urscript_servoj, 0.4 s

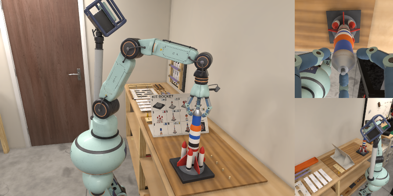R joints 36 16 81 3 78 83, 416 -282 1212, 0 1 -100, -49 -87 -1, 52, tips 0 -35 145, 29 17 145, -29 17 145. Torso joints 310. Base. Camera -27 -1071 1595, 22 91 -34, 97 -23 2
servoj([0.6198, 0.2823, 1.4186, 0.0607, 1.3674, 1.4483])
rq_move(162)
set_thumb([0.000, -0.035, 0.145])
set_index([0.029, 0.017, 0.145])
set_middle([-0.029, 0.017, 0.145])
set_torso([0.310])
set_base([0.000, 0.000, 0.0000])

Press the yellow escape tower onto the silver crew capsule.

servoj([0.6213, 0.2792, 1.3913, 0.0608, 1.3981, 1.4486])
rq_move(152)
set_thumb([0.000, -0.036, 0.146])
set_index([0.032, 0.018, 0.146])
set_middle([-0.032, 0.018, 0.146])
